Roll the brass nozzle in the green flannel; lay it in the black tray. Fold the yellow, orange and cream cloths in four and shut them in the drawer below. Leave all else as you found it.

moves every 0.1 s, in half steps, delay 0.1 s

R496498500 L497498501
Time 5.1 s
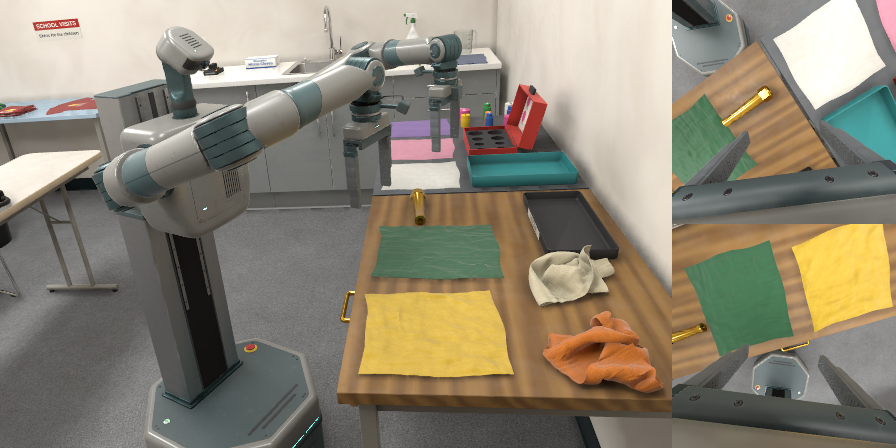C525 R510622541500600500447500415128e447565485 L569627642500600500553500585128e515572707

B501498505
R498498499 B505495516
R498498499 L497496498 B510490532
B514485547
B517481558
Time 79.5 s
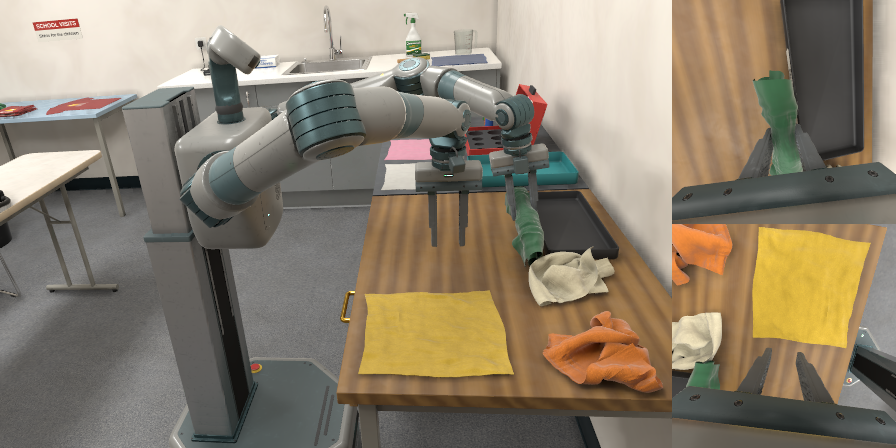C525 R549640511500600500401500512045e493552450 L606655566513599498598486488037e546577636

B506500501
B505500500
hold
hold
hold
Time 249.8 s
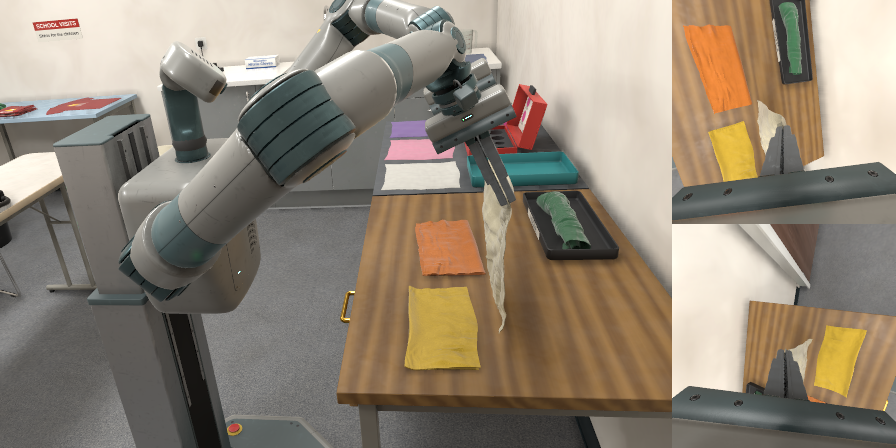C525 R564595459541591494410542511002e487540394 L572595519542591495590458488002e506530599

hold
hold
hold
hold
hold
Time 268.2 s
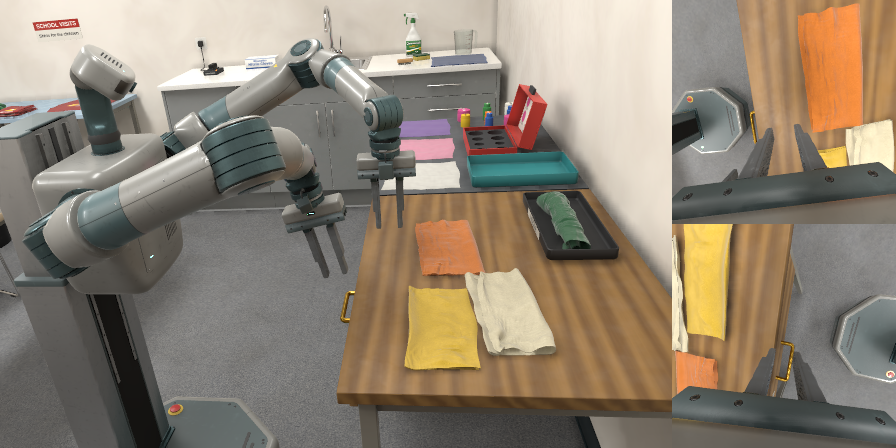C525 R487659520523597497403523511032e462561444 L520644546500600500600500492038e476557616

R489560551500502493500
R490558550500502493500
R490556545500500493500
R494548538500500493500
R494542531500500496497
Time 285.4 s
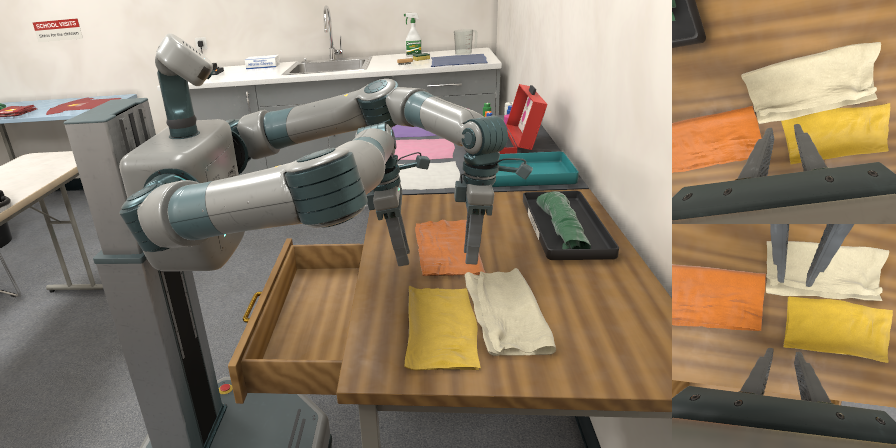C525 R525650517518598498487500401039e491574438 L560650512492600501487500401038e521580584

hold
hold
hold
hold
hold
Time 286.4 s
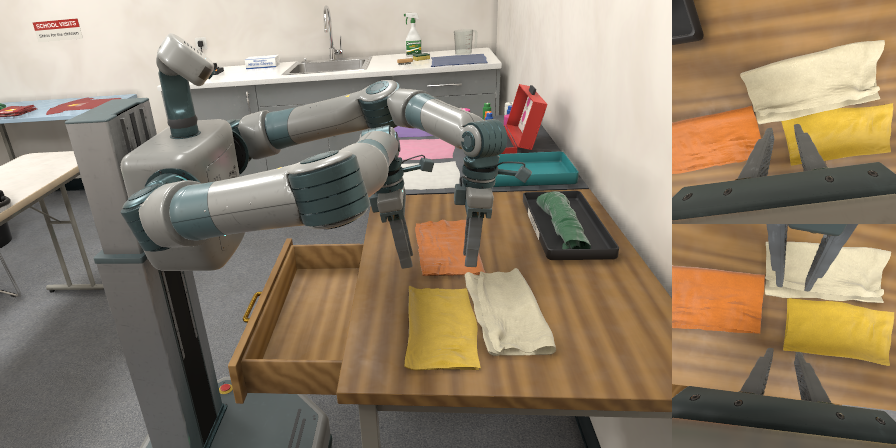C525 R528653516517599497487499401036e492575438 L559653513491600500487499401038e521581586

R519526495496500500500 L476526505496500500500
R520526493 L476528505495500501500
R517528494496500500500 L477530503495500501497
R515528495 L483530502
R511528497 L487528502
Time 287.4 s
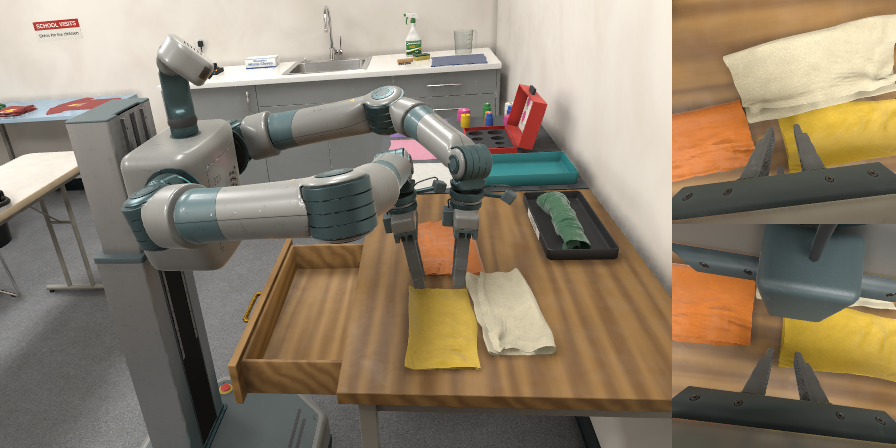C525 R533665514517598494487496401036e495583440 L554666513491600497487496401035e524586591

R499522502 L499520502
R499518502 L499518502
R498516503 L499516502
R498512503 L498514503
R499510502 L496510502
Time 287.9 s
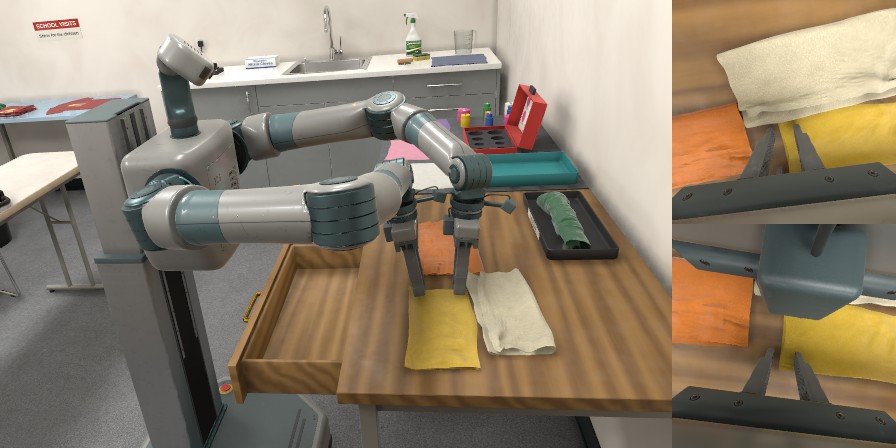C525 R533670514517598494487496401036e496585440 L554670513491600497487496401035e524589591

hold
hold
hold
hold
R497502501500500500495 L499500502500500500496
hold
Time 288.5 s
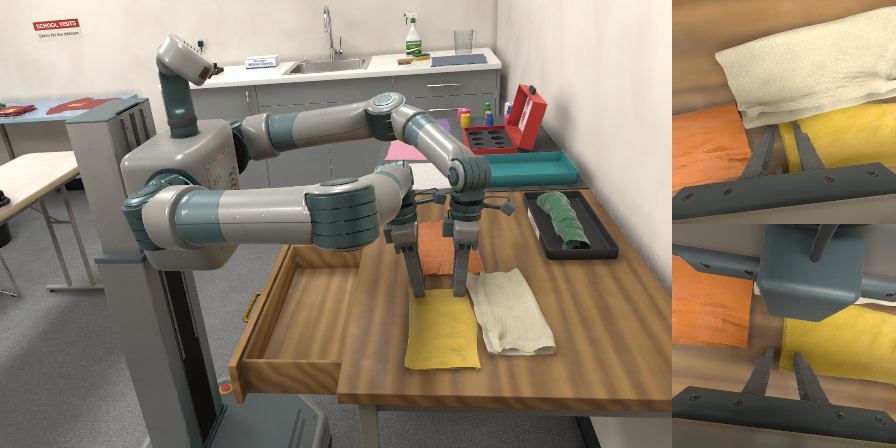C525 R533670514517598494487496401036e496586440 L554671513491600497487496401033e524589591

hold
R499502502
R497502501499500502495 L499500502500500500496
R498502499 L498500499
R499502497500500500496 L497500498500500500495
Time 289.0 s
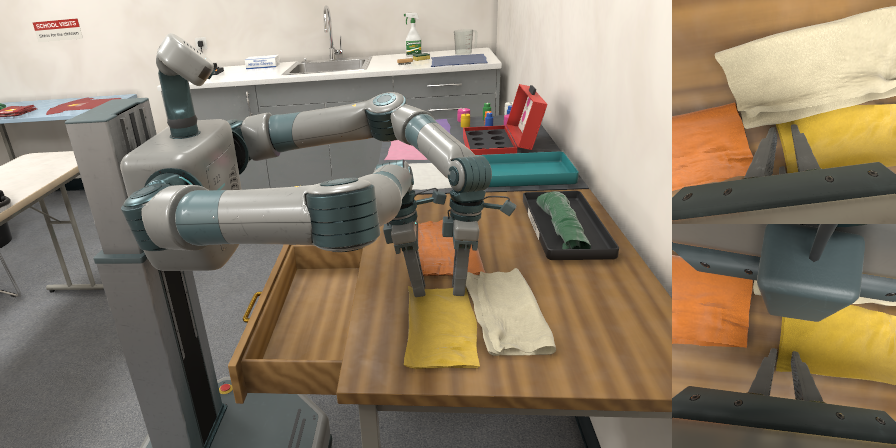C525 R533670514517598493487496401027e496586440 L554671513491600497487495401027e524589591

R498502496500500500500 L498500496
R498502496498500499495 L498502496497500501496
R496502495 L498502496
R497502494497500501494 L498500496497500501494
L497500494
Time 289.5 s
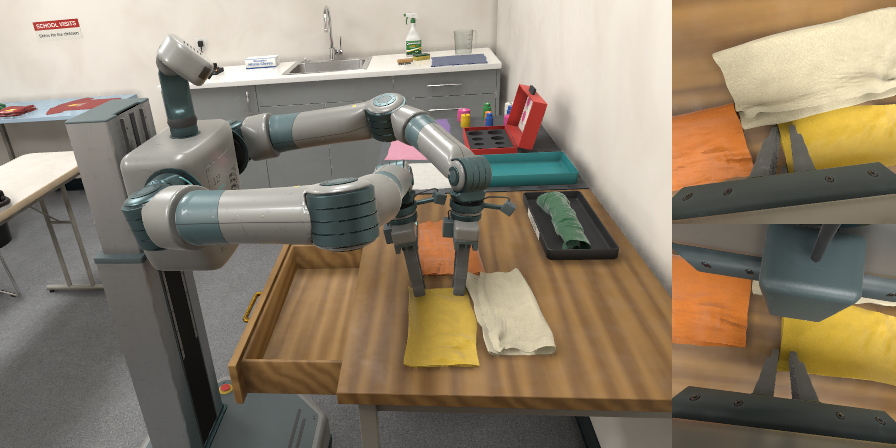C525 R533670514517598493488495401015e496586440 L554671512491599495487494401016e524590591

R497502494499500502494 L497502494500500500495
R497502494 L497502494
R497502494497500501496 L498502496498500499497
R497502494 L498502496497500501500
R497504494497500501495 L498502496
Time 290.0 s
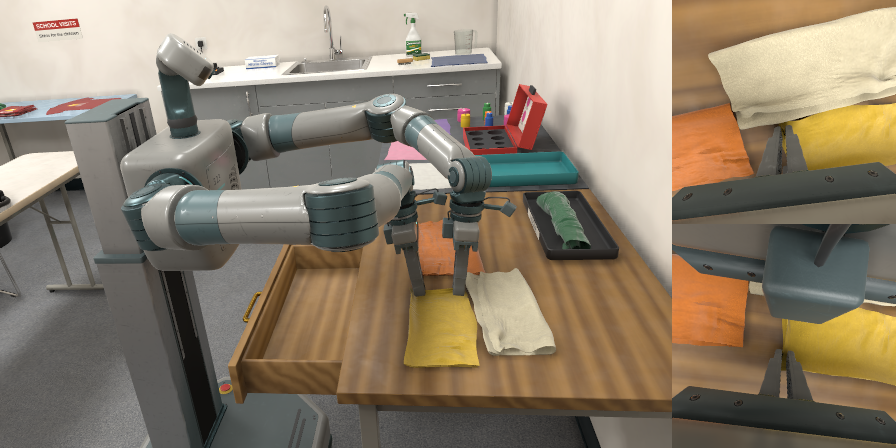C525 R533670512516598492488494401009e496585440 L553671511491599495487494401008e524590591

R497504494498500499495 L498502496
R497506494 L499502495
R495504493499500502500 L499502495
L498502496498500499500
R497506494
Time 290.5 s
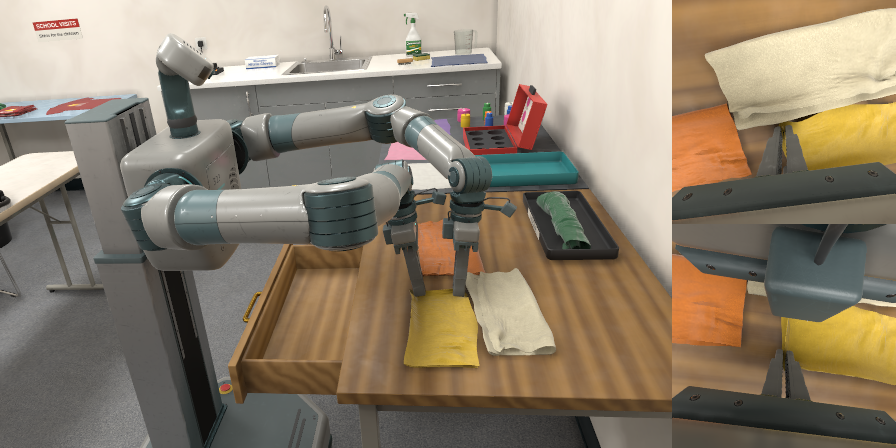C525 R533670512517598491488493401006e495585439 L553671510490599494488493401008e524591590

R498506496
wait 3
R497504498 L500500500
R497502498e501496503
R497500498 L500498500
R497498498 L499496502
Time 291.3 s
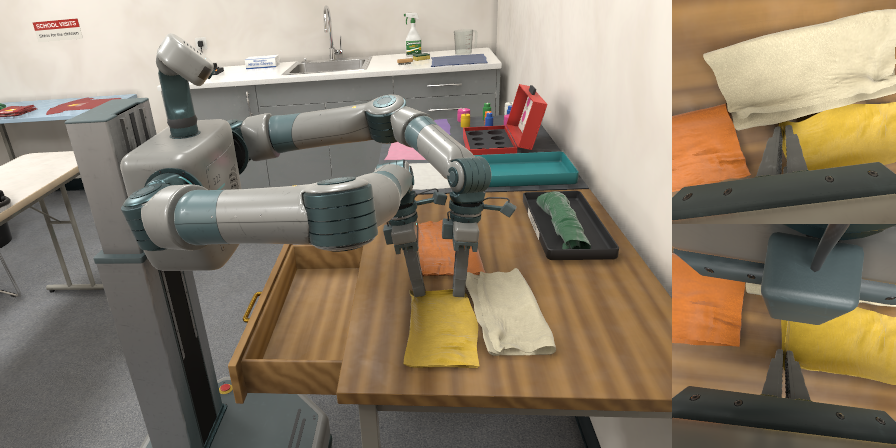C525 R533670511516598491488493401005e495584439 L553670509491599493487492401008e524590590

R497498498 L499494502
R496492500 L498488503
R495486501 L496484502e499490495
R492480502498500499490 L494476503
R492476502 L492472502
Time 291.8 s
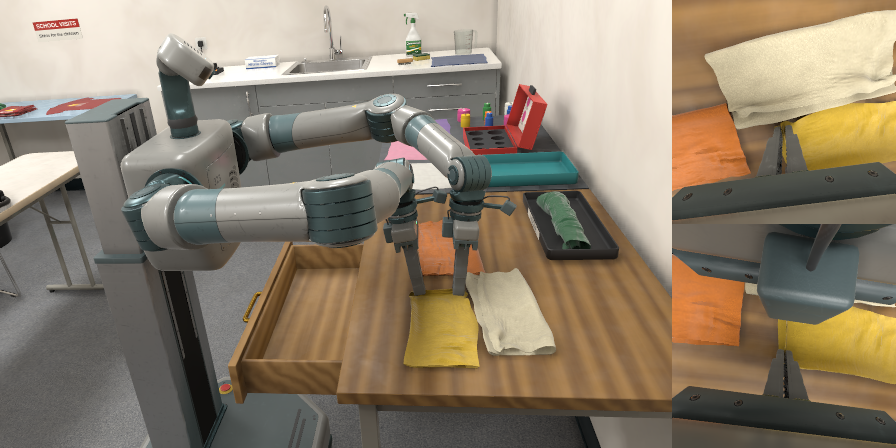C525 R533668511516598491488493401002e495583439 L553669509491599493487492401008e524589590

R489472503 L491470504
R489472503 L492472502
R492476502 L494476503
R495484501 L495482501
R496490502 L496488502
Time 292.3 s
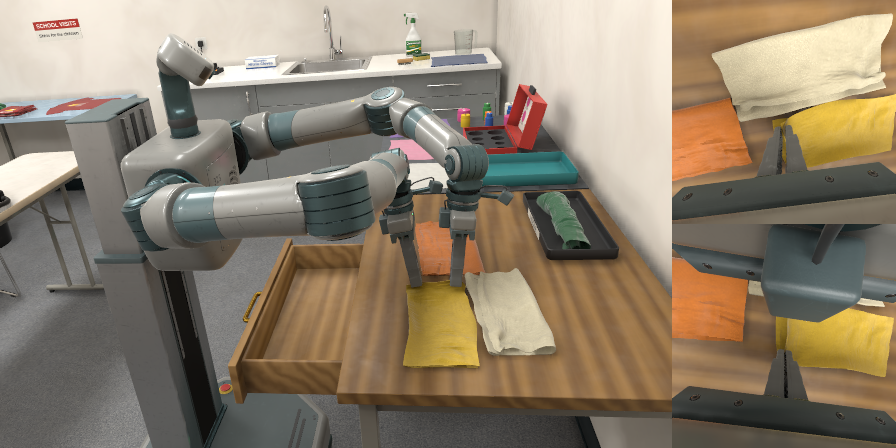C525 R531663511517598490488492401002e494580439 L552663509491599493487492401007e524585592

hold
hold
hold
R496502502502500501500 L498502503502500501500
R496508502504500500500 L498508503504500500500
R497516505507500500500 L497516505507500500500
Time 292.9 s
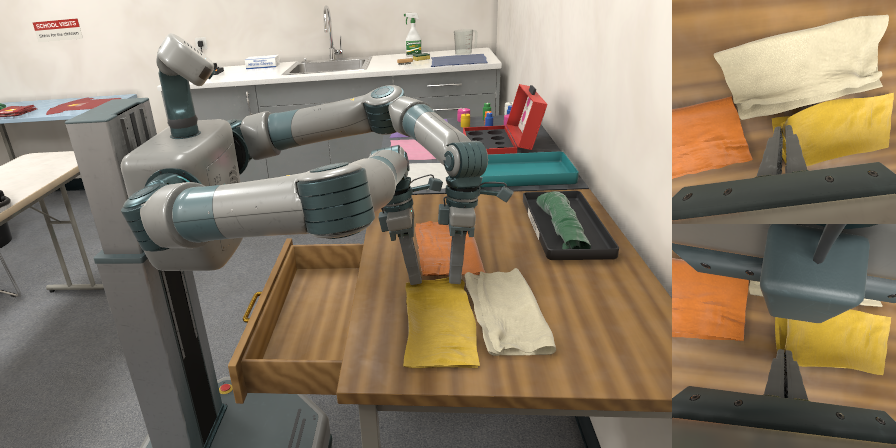C525 R531662511516598491488493401002e493580438 L551662510490599494488493401007e523585591

R496520507510500499500 L498520508511500497500
R495524509513500498500 L497522510511500497500
R495524509513500498500 L498522511511500497500
R497520510510500499500 L498518511510500499500e494506478
R497514510507500500510 L498512508508500498504
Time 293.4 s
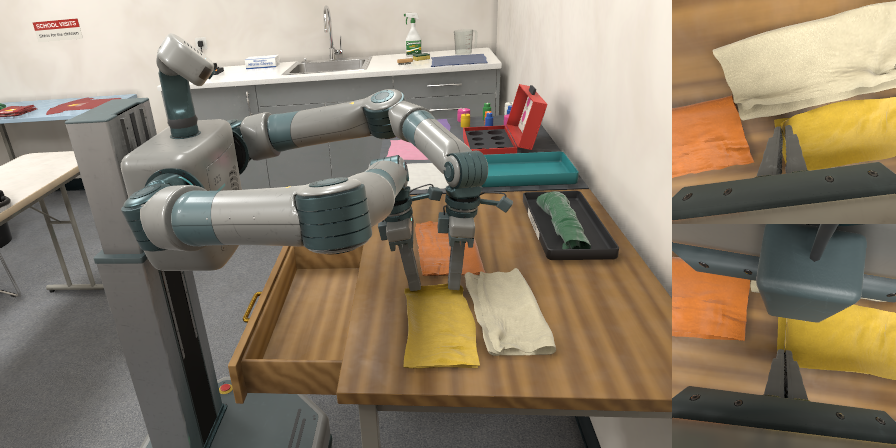C525 R530667512518598499488501401002e492585434 L551668511491600502487501401007e523587587

R498508511504500500509 L499506509
R500504512503500499510 L500502512501500498513
R501500514 L501500514
R500498516500500500510 L500498516500500500510
R499498513 L498498515
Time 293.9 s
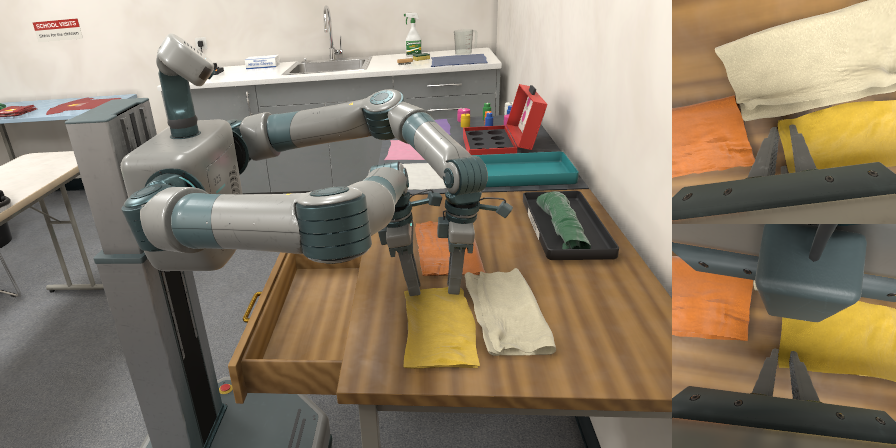C525 R530669514518598502488504401021e492587434 L551669513492600505487503401022e523586587

R500496512 L498496511
R499494506 L499492506
R498488503500500500504 L498486503500500500504
R497478501 L497480501
R498470499 L497472501
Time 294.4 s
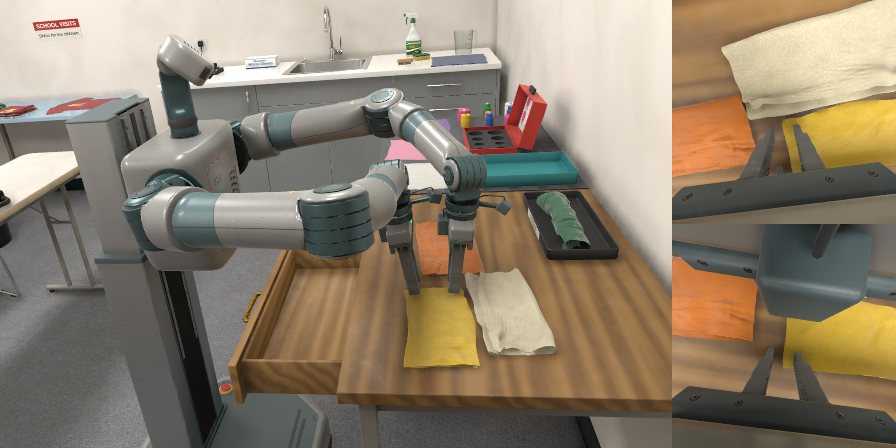C525 R531668516517598502488504401035e493586436 L551668515492600505488504401036e523585589

R498466499 L498468499
R498466499498500499504 L498466499500500500504
R498470499e496480500 L497470498
R498476496500500500506e494480499 L498474496500500500506
R496482491e492490493 L496480491
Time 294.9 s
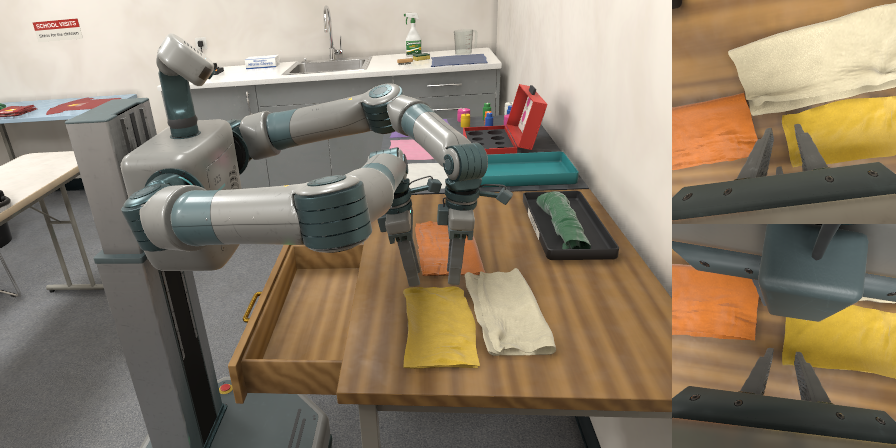C525 R530661515518598501488503401046e492581435 L551661514492600505488504401046e522582588

R496488484500500500506 L496486484498500499506
R494490471 L494492471
R493492461498500499506 L494494459497500501506e488506453
R491492448497500501500 L494494448
R489494440497500501505 L492492438498500499505
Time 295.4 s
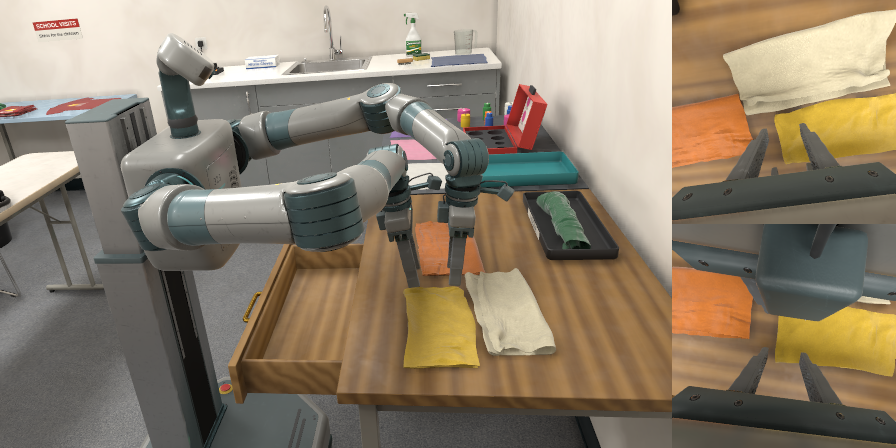C525 R530659509518598501488503401057e487581429 L551659508491600504488503401058e520582581

R489492436 L491492432498500499500
R488494433497500501506 L493494429497500501506
R487494435e458498457 L492494430497500501500
R488496437496500500506e460500461 L493494433497500498506
R491494444 L492496442497500498500
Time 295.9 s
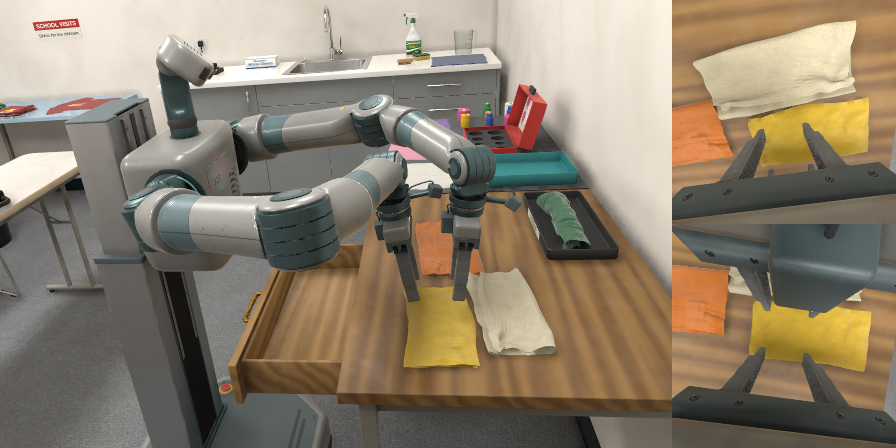C525 R528658494517599500488502401074e478581418 L550658492491600503488501401075e514586563

R492496451497500501506 L493496452498500499506
R493496464 L495498465498500499500
R495498476 L496496475498500499500
L497498489
R497498498
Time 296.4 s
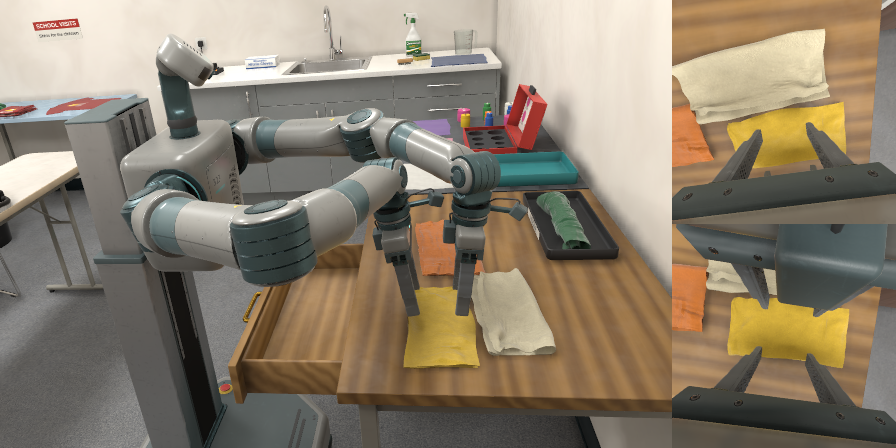C525 R527658485517599499488501401080e473582413 L549657482491600501488500401081e508590553

hold
hold
hold
R499502502 L498502503
R501508503 L497508505
R501518503 L495520504
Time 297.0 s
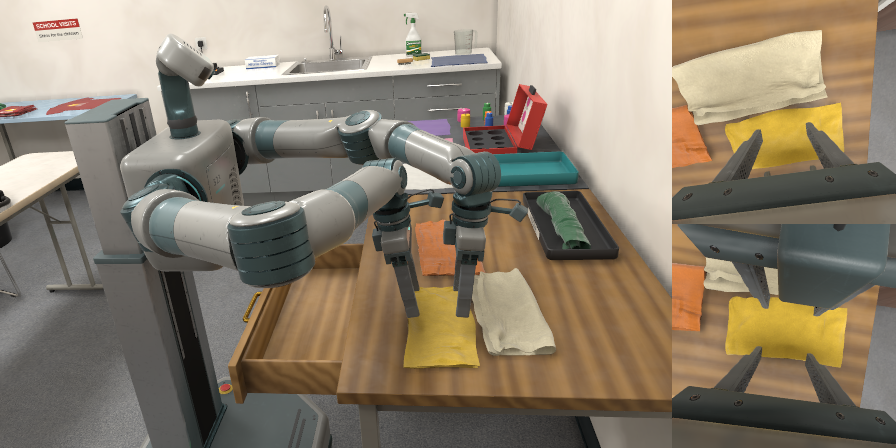C525 R526658484517599498488500401080e472582413 L549658481491600501488500401081e508590552

R501528503 L495528504
R501534503 L495536504
R501536503 L495536504e500520496
R501532503 L495534504
R501530503 L495530504
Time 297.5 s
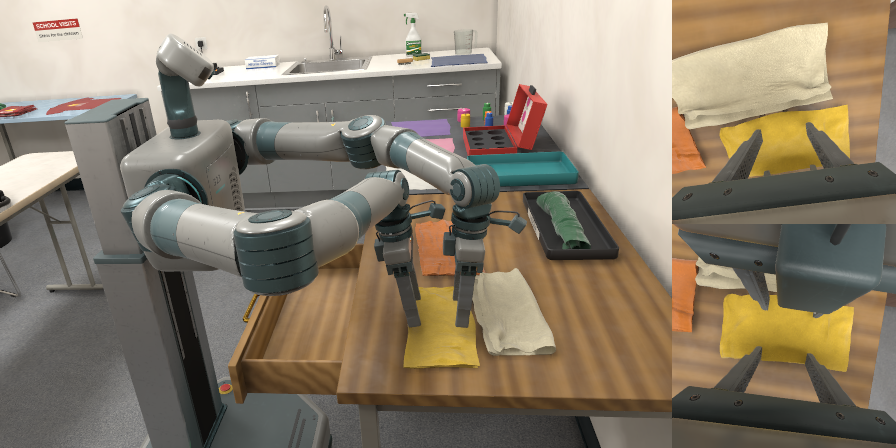C525 R527665485517599498488500401080e474587413 L549665482491600501488500401081e509593554

R499524502 L496526502
R499520502 L496520502
R499516502 L496514502
R499512502e503502502 L496510502
hold
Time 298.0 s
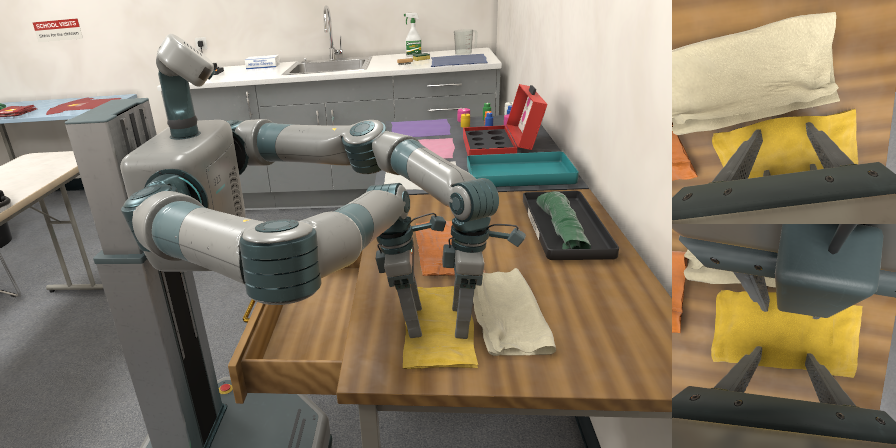C525 R527670485517599498488500401080e474589413 L549670482491600501488500401080e510596554

L498506503
hold
R499504502500500500493 L496506502500500500493
hold
hold
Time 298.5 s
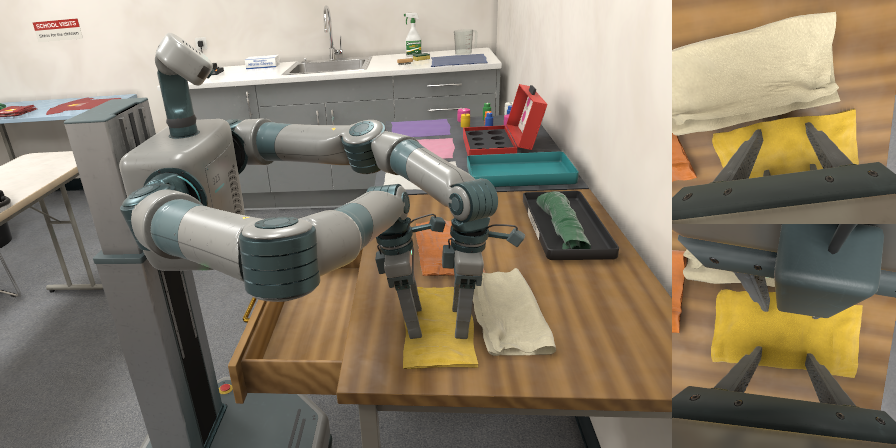C525 R527670485517598498488500401075e475588414 L549670482492600501488500401074e510596554

hold
R499504502500500500493 L498506503501500503493
hold
R499504502500500500494 L498506503500500500493
L498506503500500500500
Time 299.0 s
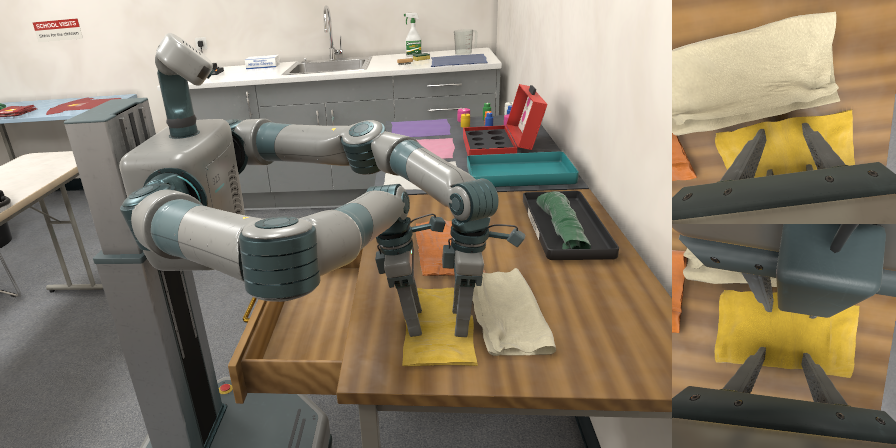C525 R527670485517598498488500401061e475588414 L549670482491600501488500401060e509596553

R499504502500500500497
hold
R497504501500500500495 L496506502500500500493
hold
R499504502500500500493 L495506504500500500493
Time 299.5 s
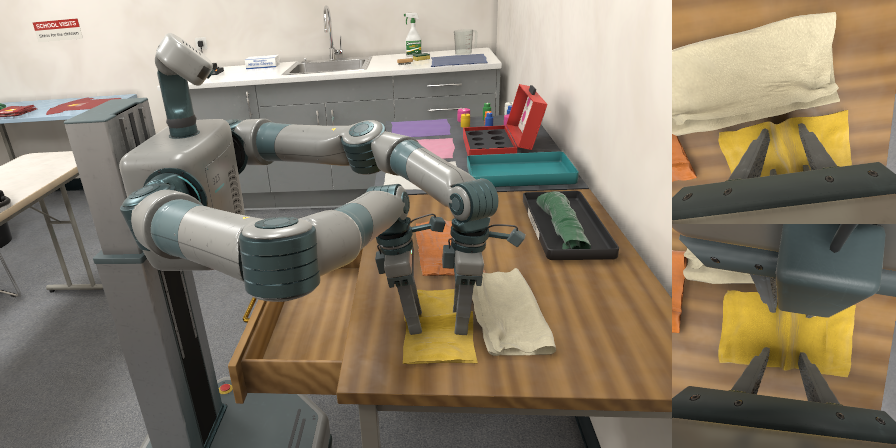C525 R527670485517598498488500401054e475588414 L549670482492600501488500401054e510596553

hold
R499504502500500500493 L498506503499500502493
hold
hold
L498506503502500501500
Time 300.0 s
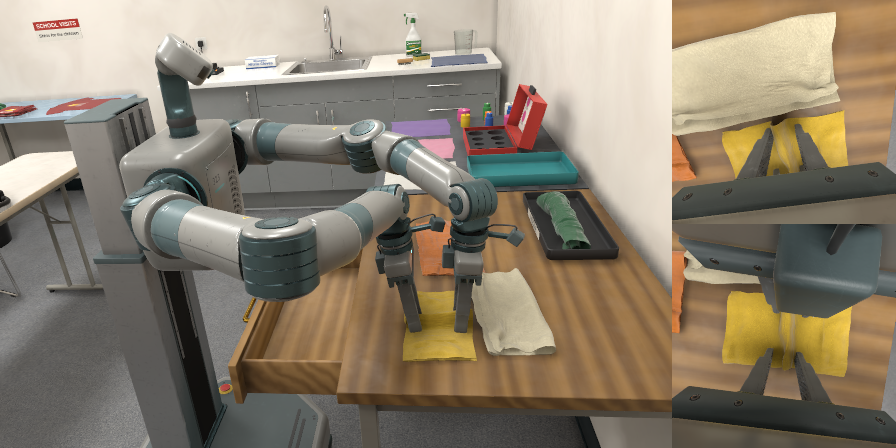C525 R527670485518598498488500401040e475589414 L549670482492600500488499401040e510596554

hold
hold
hold
R497504501499500502493 L498506503500500500493
hold
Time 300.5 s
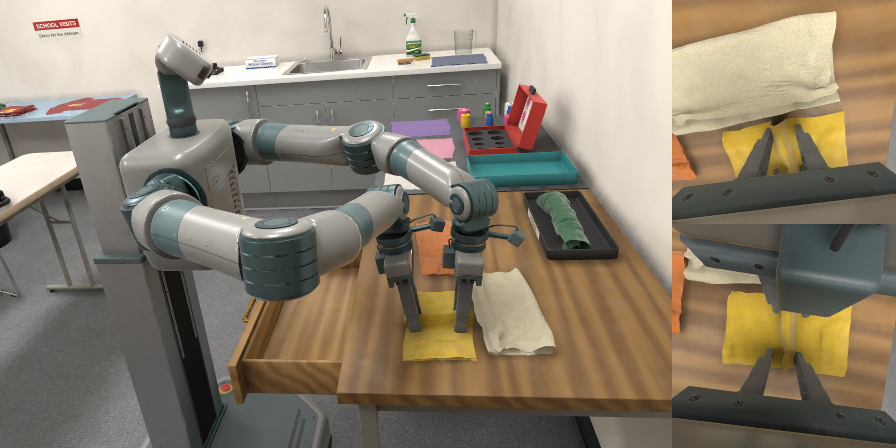C525 R527670485517598498488500401037e475588414 L549670482491600501488500401041e509596553

hold
hold
R499504502500500500493 L498506503500500500493
hold
R497504501500500500493 L498506503500500500492
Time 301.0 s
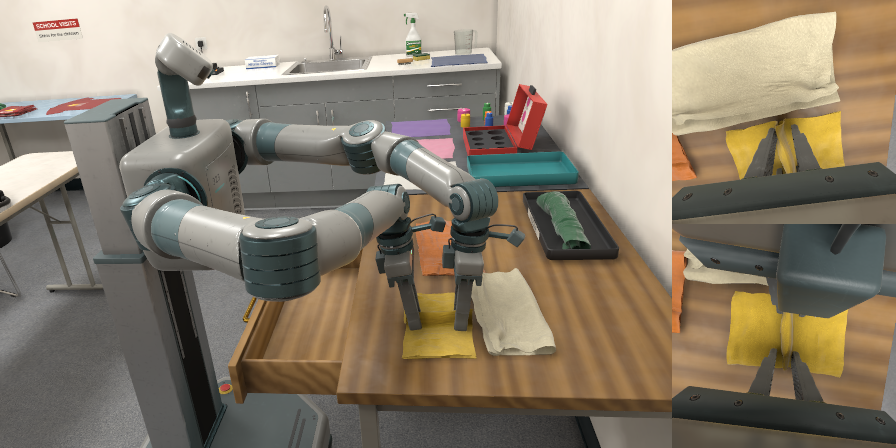C525 R527670485517599498488500401027e475589414 L549670482492600501488500401028e510596554

hold
R497504501498500499493 L498506503500500500493
hold
hold
hold
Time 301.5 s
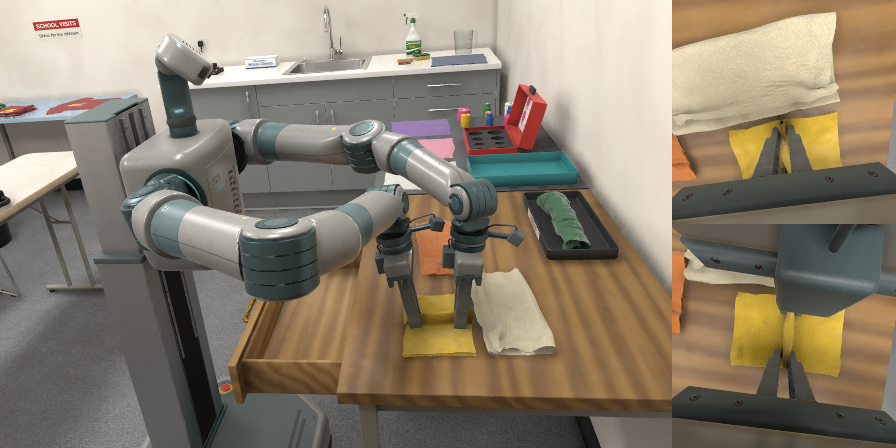C525 R527670485518598498488500401014e475588414 L549670482492600501488500401015e510596554

R497504501499500502495 L498506503500500500494
hold
R499504502499500502497
hold
R499504502500500500503
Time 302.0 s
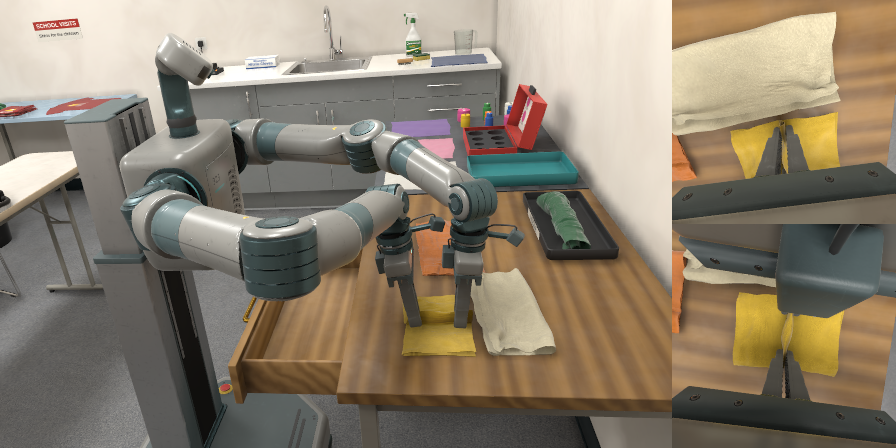C525 R527670485517598498487500401005e475588414 L549670482492600501488500401010e510596554

hold
hold
R499498502 L499498502
hold
hold
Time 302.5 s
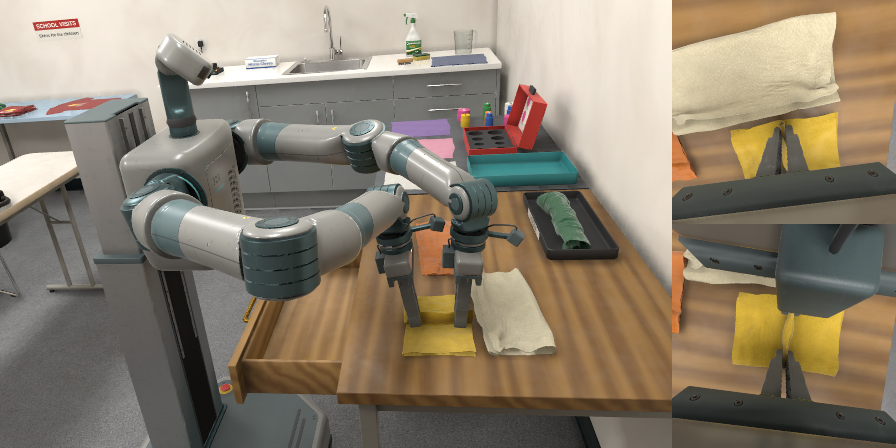C525 R527670485517598498487500401007e475588414 L549670482492600501488500401008e510596554

L496500502500500500497
R499500502500500500497
hold
hold
L498500503
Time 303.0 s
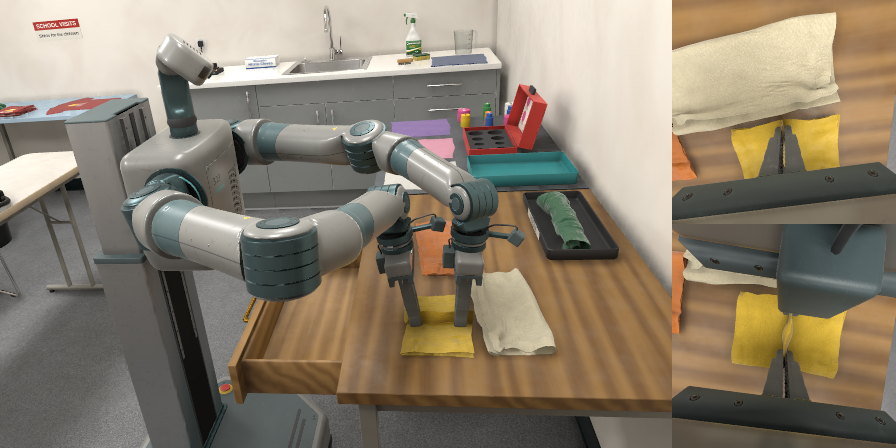C525 R528670485517598498487500401004e475588414 L549670482492600501488500401005e510596554

L498500503498500499490
hold
R499500502500500500490
hold
R499498502 L498498503
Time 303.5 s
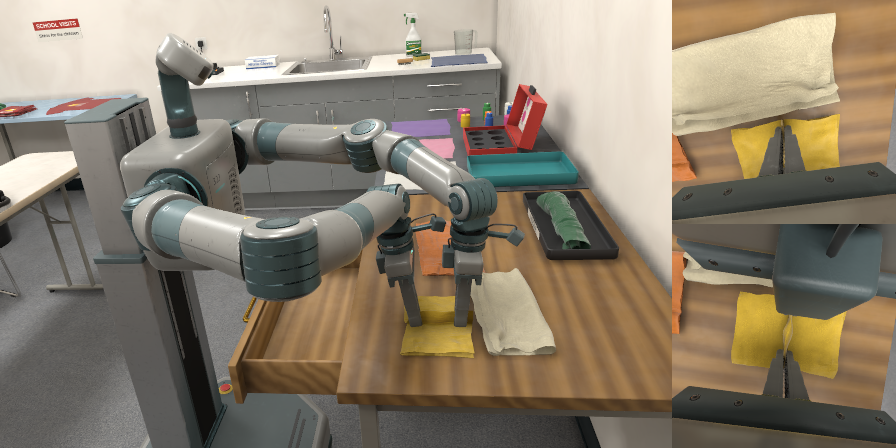C525 R528670485517598498487500401004e475588414 L549670482492600501488500401004e510595555

hold
R499494502 L498496503
R498492503 L498492503
R496486502 L498486503
R496480502 L496480502
R496472502 L495472504
R496466502 L495466504
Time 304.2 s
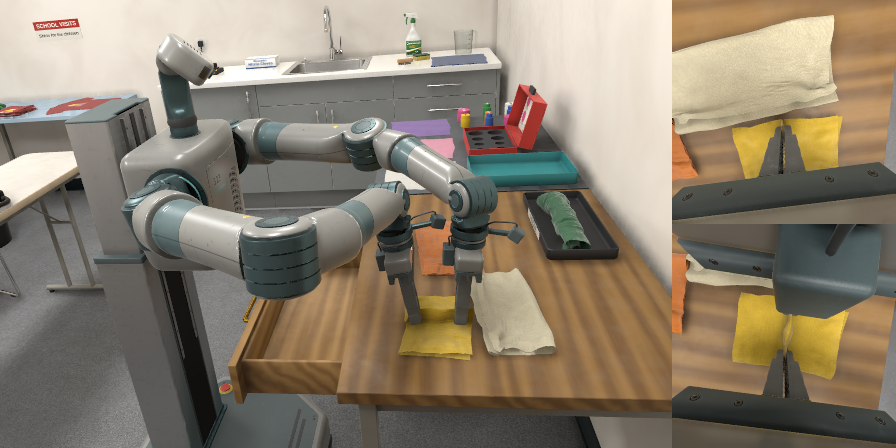C525 R527668485517598498487500401004e474587414 L549668482492600500488499401004e510594555

R496460502 L495460504
R495456501 L495456504
R494458503 L494456503
R495460504 L494460503
R496468502 L495468504
